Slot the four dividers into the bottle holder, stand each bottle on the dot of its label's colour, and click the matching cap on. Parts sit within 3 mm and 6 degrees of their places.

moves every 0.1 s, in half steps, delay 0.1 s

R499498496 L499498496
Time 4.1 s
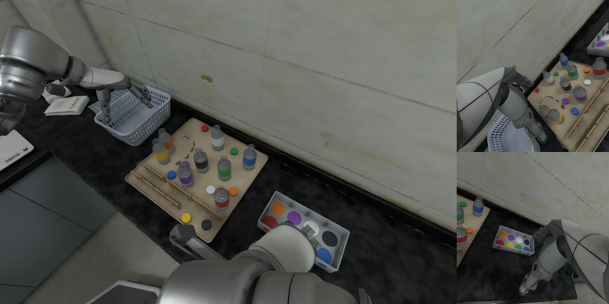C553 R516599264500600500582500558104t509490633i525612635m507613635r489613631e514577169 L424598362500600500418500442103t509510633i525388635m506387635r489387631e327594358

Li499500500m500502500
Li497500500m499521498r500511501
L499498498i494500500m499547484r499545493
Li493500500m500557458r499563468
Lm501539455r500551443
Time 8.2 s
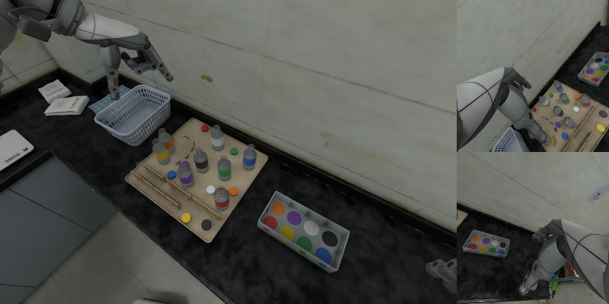C553 R550564240500600500582500558104t509490633i525612635m507613635r489613631e548541145 L458563338500600500418500442072t509510633i517389635m506453581r490457571e361559334

B518449499
B515457500
B512467500
B508479500
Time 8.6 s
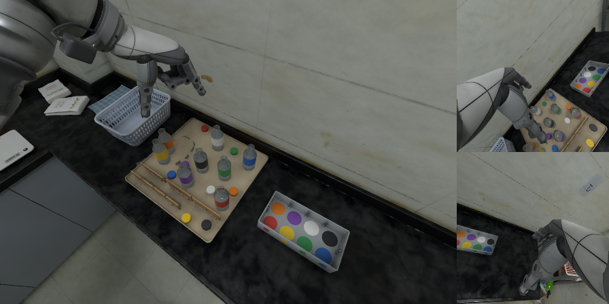C553 R568564228499600500582500558104t509490633i525612635m507613635r489613631e564541133 L475562326500600500418500442072t509510633i517389635m506453581r490457571e378558323

hold
hold
hold
hold
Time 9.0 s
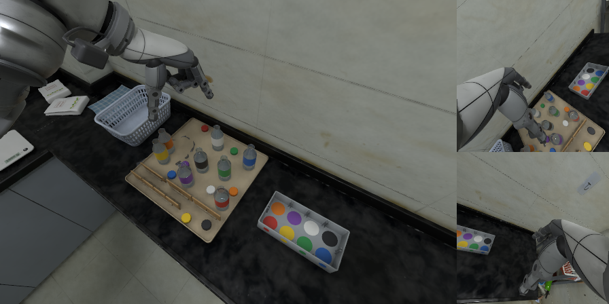C553 R568563228500600500582500558104t509490633i525612635m507613635r489613631e566541132 L475563326500600500418500442072t509510633i517389635m506453581r490457571e379558321

hold
hold
hold
hold
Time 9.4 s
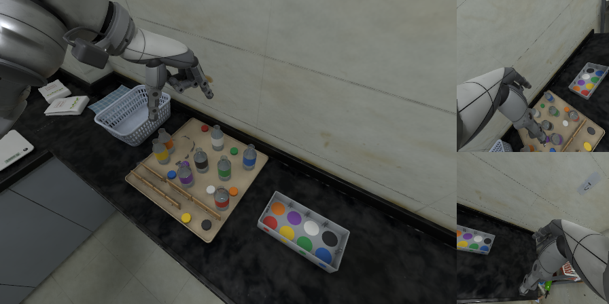C553 R569564228500600500582500558104t509490633i525612635m507613635r489613631e566541132 L477563325500600500418500442072t509510633i517389635m506453581r490457571e380559321

hold
L495486498t501495501i500504501
L490480497t501491501i499507501
L475504501t502489500i500509500
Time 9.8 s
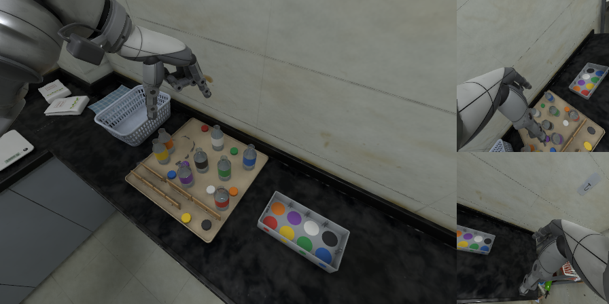C553 R569564228500600500582500558104t509490633i525612635m507613635r489613631e566541132 L475561326500600500418500442061t510503634i516398637m506453581r490457571e379557321

L458536504t502490500i500505499
L446562506502498499500t502491500i500504498
L443578508501496497500t502490500i500505499e431550471
L443586508501494497500t502490500i500507500e436568467
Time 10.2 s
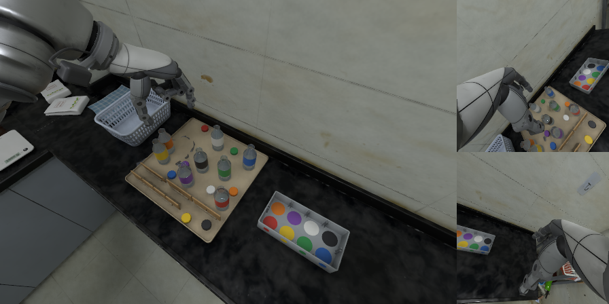C553 R568563228500600500582500558104t509490633i525612635m507613635r489613631e566541132 L465573327501600501419501441047t512492634i516404635m506453581r490457571e365564316

R501500497 L446588506502494499500t502490500i500509500
L448588505504492499500t502490500i500510500
L448588503503490497500t502491500i500511500
L446590504505488496500t501492500i500511500
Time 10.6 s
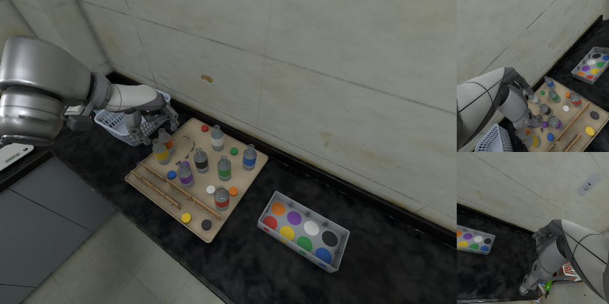C553 R569564228500600500582500558104t509490633i525612635m507613635r489613631e566541132 L454592329504600502423505437028t514479634i516416636m506453581r490457571e351581307

L446590504505486496500t501494500i500511500
L449590503505486496500t501493500i500511500
L450592505507486495500t501492500i500511500
L452592504507486497500t502491500i500506500
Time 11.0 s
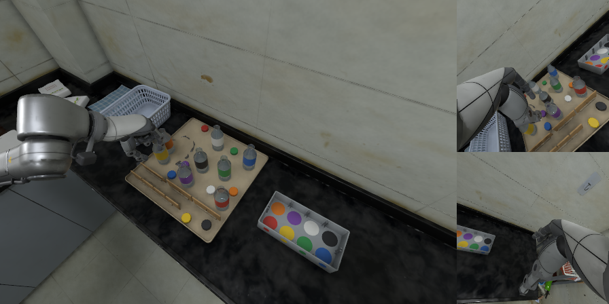C553 R568564228500600500582500558104t509490633i525612635m507613635r489613631e566541132 L443612331508599506430510429012t515470634i517430636m506453580r490457571e340598291

L452592504507484497500t500497500i500505500
L454592503507484495500t500497500
L456594502507486495500i500504499
L458592504507488495500t501491498i502510497m500500497r500500498
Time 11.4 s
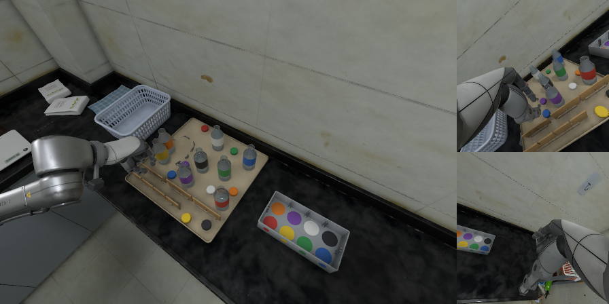C553 R568564228500600500582500558104t509490633i525612635m507613635r489613631e566541132 L433632332510599512439516422005t516465634i517435636m506453580r490457571e334612273

L463590504506490498500t500499500i500499500m500499500r499500500
L470582501504494499500i499496501m500500501r500500501
L480568499504496499500
L488548498
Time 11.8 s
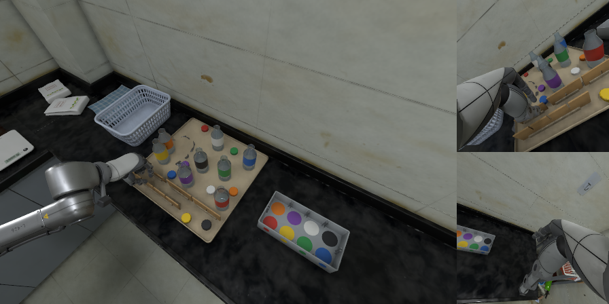C553 R569564228500600500582500558104t509490633i525612635m507613635r489613631e566541132 L426650333511598515443519420003t516464634i517435635m506453581r489457571e333620258

L493532498
L497514499
L499504498500498500500
hold
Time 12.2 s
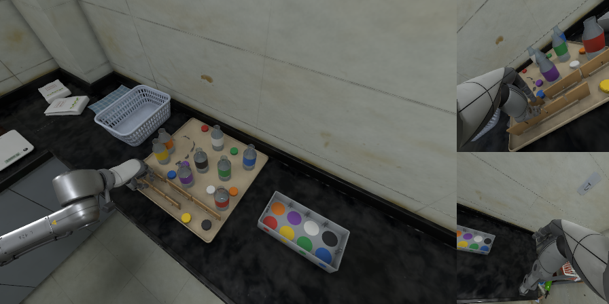C553 R569564228500600500582500558104t509490633i525612635m507613635r489613631e566541132 L426654334511598516444519419004t516464634i517435635m506453581r490457571e334622256

hold
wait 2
L499496498
L499494496
hold
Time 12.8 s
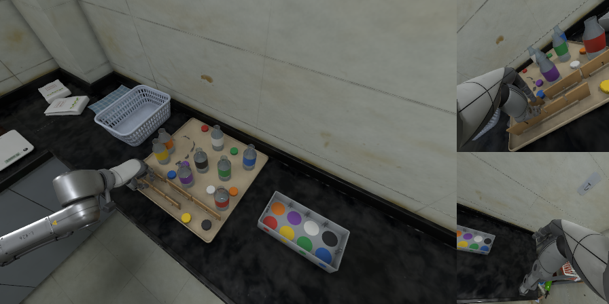C553 R569564228500600500582500558104t509490633i525612635m507613635r489613631e566541132 L426654333511598516444519419004t516464634i517435635m506453581r490457571e334622256

hold
hold
L502508499
L504520499500502500500
L503534497
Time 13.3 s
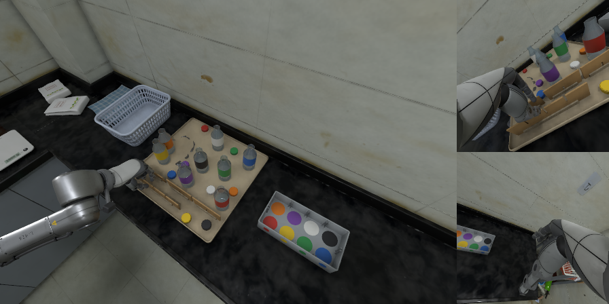C553 R569564228500600500582500558104t509490633i525612635m507613635r489613631e566541132 L426655333511598516444519419004t516464634i517435635m506453581r490457571e335623255

L503540497
L501534497
L499522498
L499510498
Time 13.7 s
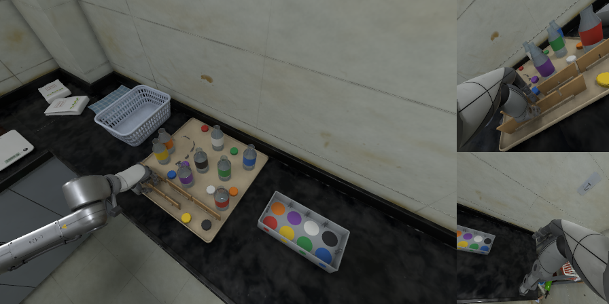C553 R569564228500600500582500558104t509490633i525612635m507613635r489613631e566541132 L427663333511598515443519420004t516464634i517435635m506453581r490457571e336626252

hold
hold
hold
Lt500497500i500503500
Lt501495500i501505500
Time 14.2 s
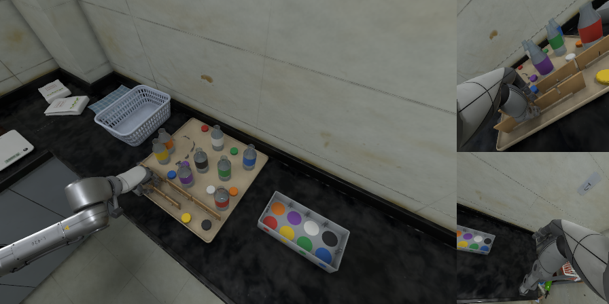C553 R569564228500600500582500558104t509490633i525612635m507613635r489613631e566541132 L427664333511598515443519420003t516464634i517436636m506453581r490457571e337626252

Li501505500
Lt501496500i501505500
Lt500496500i500505500
hold
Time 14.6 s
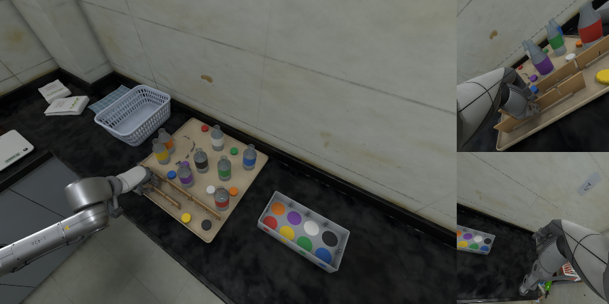C553 R569564228500600500582500558104t509490633i525612635m507613635r489613631e566541132 L427664333511598516443519420000t517459634i518441636m506453581r490457571e337626252

Lt500496499i501506498m500500499
Lt501488495i503513494m500500497r500500497
Lt502481492i504520491m500500496
Lt502480491i503520490r500500497
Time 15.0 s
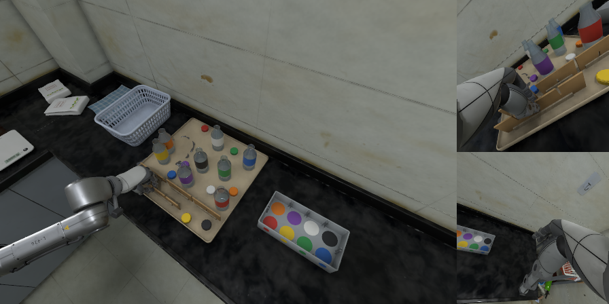C553 R569564228500600500582500558104t509490633i525612635m507613635r489613631e566541132 L427664333511598515443519420000t517457634i518443635m506453578r490457569e337626252

Lt502480492i504520491m500500497r500500497
Lt502481492m500500497r500500497
Lt502481493m500500497r500500497
Lt502481492m500500497r500500497
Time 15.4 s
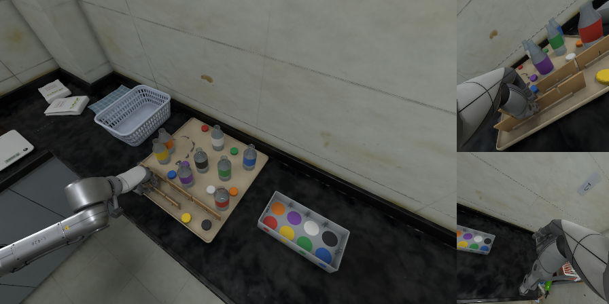C553 R569564228500600500582500558104t509490633i525612635m507613635r489613631e566541132 L427664333511598515443519420000t517457634i518443635m507453574r490457565e337626252

Lt502481492m500500497r500499497
L499486498t502481492m500500497r500499497
L499470498t502481492m500500497
L503450497t502481492m500499497r499499498
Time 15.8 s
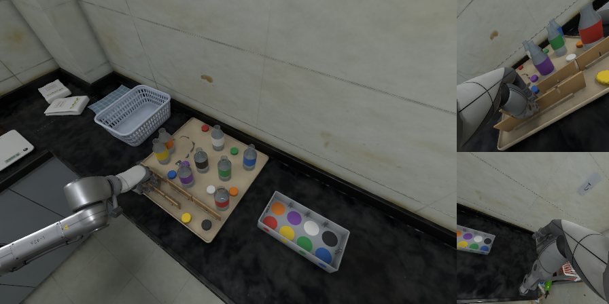C553 R569564228500600500582500558104t509490633i525612635m507613635r489613631e566541132 L427661333511598516443519420000t517457634i518443635m507453570r490456562e336625253

L510432494t501481492
L528418489t501481492m500499498r500498499
L547412483498500501500t501481492
L565420481t501481492
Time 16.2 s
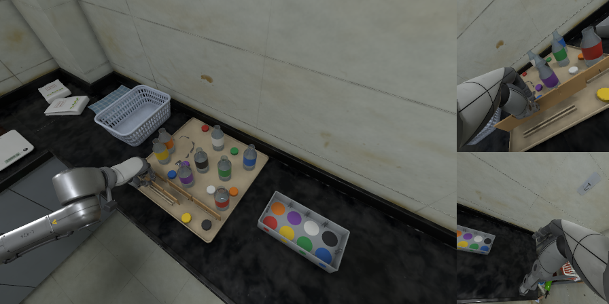C553 R568564228500600500582500558104t509490633i525612635m507613635r489613631e566541132 L432645331511598515444519420000t517457634i518443635m507451568r489454560e338623262

L580432475497500503500t501481492
L590442471t501481492
L594452471496500501500t501481492
L598460470496500501500t501481492
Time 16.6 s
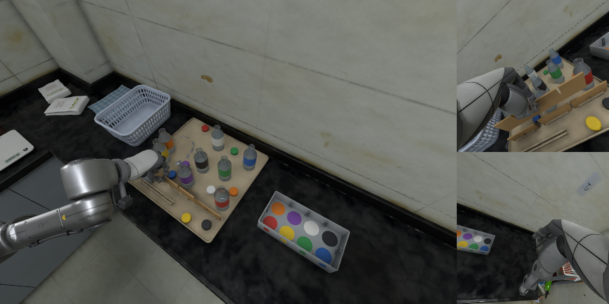C553 R569564228500600500582500558104t509490633i525612635m507613635r489613631e566541132 L451633326509599514444516419000t517457634i518443635m507451567r489453560e354625277

L600466469496500501500t501481492
L602474468497500503500t501481492
L601478467497500503500t501481492e621504545
L602480468496500501500t501481492e619500535
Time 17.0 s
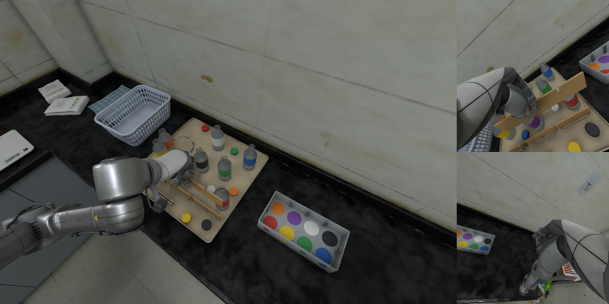C553 R569564228500600500582500558104t509490633i525612635m507613635r489613631e566541132 L473628320507599512444513418000t517457634i518443635m507451567r489453560e379627289

L602482468496502501500t501481492
L603486468496502501500t501481492
L603488466t501481492
L603490466497500499500t501481492
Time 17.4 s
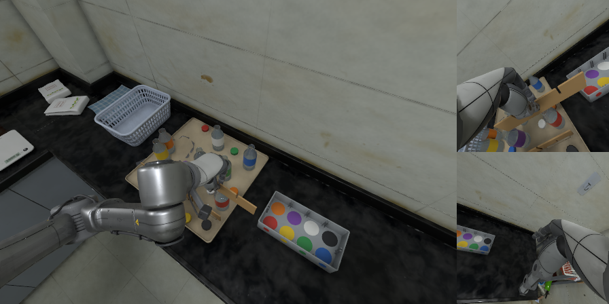C553 R569564228500600500582500558104t509490633i525612635m507613635r489613631e566541132 L495625313506599509443511418000t517457634i518443635m507451567r489453560e405627292

L601492467498500501500t501481492
L602496468498500501500t501481492
L602498468t501481492e594482489
L602504468499500498500t501481493e588480484
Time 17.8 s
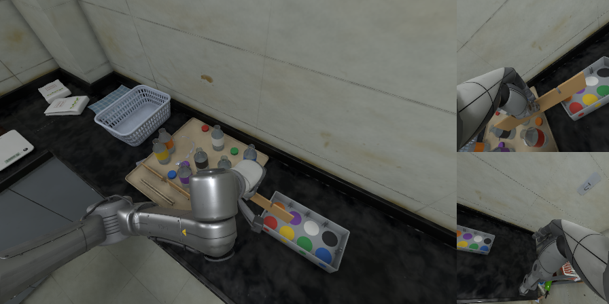C553 R569564228500600500582500558104t509490633i525612635m507613635r489613631e566541132 L518624307504600507443509418000t517457634i518443635m507451567r489453560e427624290

L600510469499500498500t501481493e584480478
L597518468t501481492
L595528469499500498500t501481492
L588544472t501481492
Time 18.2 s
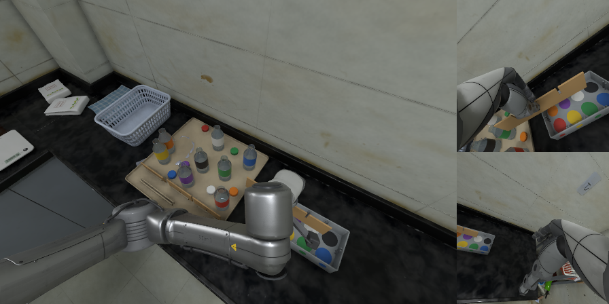C553 R569564227500600500582500558104t509490633i525612635m507613635r489613631e566541132 L540629300504600507444508418000t517457634i518443635m507451567r489453560e444620284

L577560476t501481492
L554568483t501481492
L531568492t501481492
L513558495t501481492e498510490
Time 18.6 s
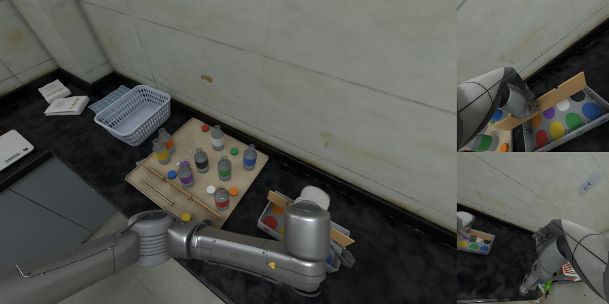C553 R569564227500600500582500558104t509490633i525612635m507613635r489613631e566541132 L554644296504600507444508418000t517457634i518443635m507451567r489453560e452620277

L502542499t500481492
L496522501t500481492
Lt500481492
Lt500481492
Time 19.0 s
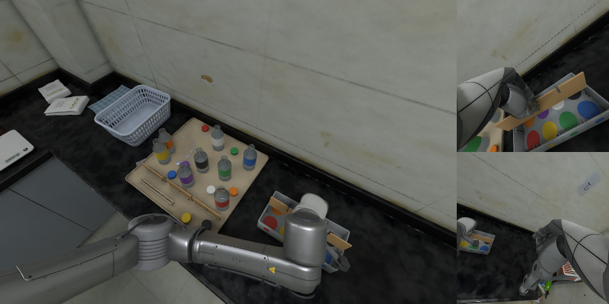C553 R569564227500600500582500558104t509490633i525612635m507613635r489613631e566541132 L554648296505600507443508418000t517457634i518443635m507451567r489453560e451621277

Lt500481492
Lt500481492
Lt500481492
L496498501t500481492
L494500502t500481492
Lt500481492
Lt500481492
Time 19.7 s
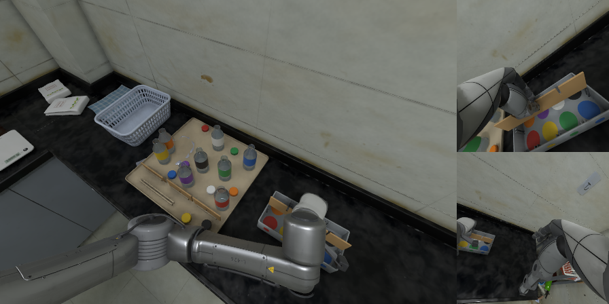C553 R569564227500600500582500558104t509490633i525612635m507613635r489613631e566541132 L554648296505600507443508418000t517457634i518443635m507451567r489453560e450622277

Lt500481492
Lt500481492
L500500500502500499500t500481492
L503504501504496494500t500481492
L504510499507494491500t500481492
L501516497t500481492
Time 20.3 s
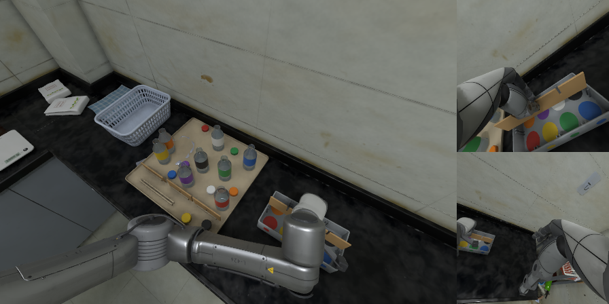C553 R569564227500600500582500558104t509490633i525612635m507613635r489613631e566541132 L554649297507599509445511417000t517457634i518443635m507451567r489453560e450623276

L499516498t500481492
L498510501t500481492
L498508501t500481492
L497508499t500481492
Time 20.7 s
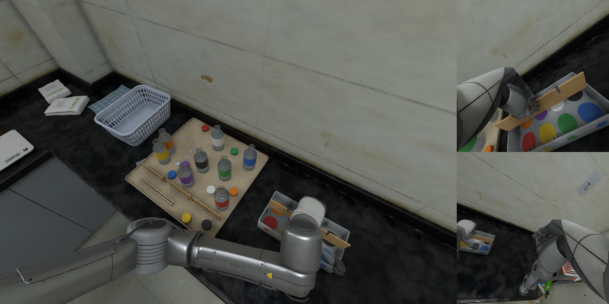C553 R569564227500600500582500558104t509490633i525612635m507613635r489613631e566541132 L555652297508599511446513417000t517457634i518443635m507451567r489453560e449624275

L497512499t500481492
L497518499t500481492
L498524501t500481492
L498528501t500481492
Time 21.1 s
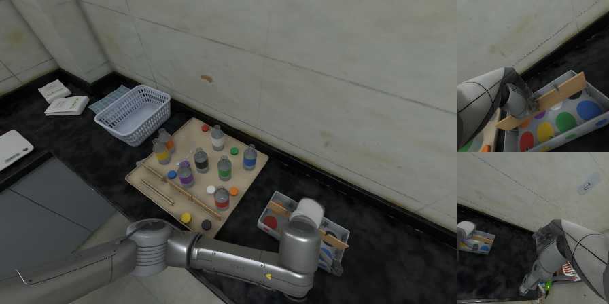C553 R569564227500600500582500558104t509490633i525612635m507613635r489613631e566541132 L555656296508599510446513417000t517457634i518443635m507451567r489453560e449625274

L496530500t500481492
L496530500t500481492
L497524499t500481492
L498518501t499481492
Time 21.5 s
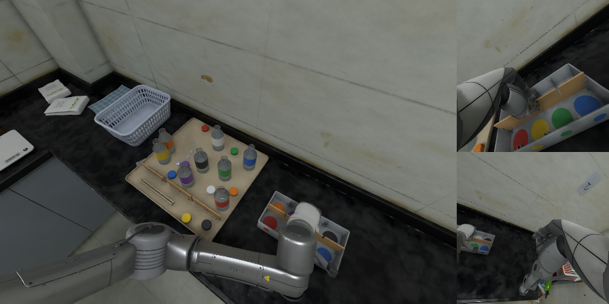C553 R569564227500600500582500558104t509490633i525612635m507613635r489613631e566541132 L555663297508599510446513417000t517457634i518443635m507451567r489453560e448626272

L498512501t499481492
Lt499481492
L497500499t499481492
Lt499481492i504521491
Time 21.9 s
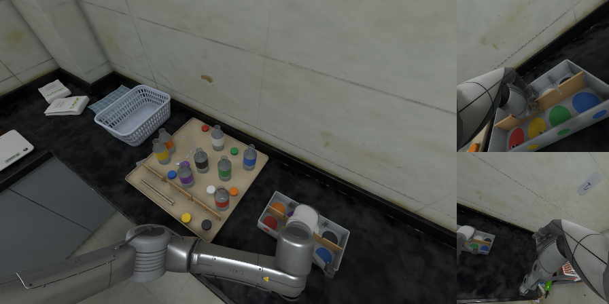C553 R569564227500600500582500558104t509490633i525612635m507613635r489613631e566541132 L555665297508599511446513417000t517457634i518443635m507451567r489453560e448627272

Lt499481493
Lt499488496i502513495
Lt500498499i500502499
Lt500500499i500499500
hold
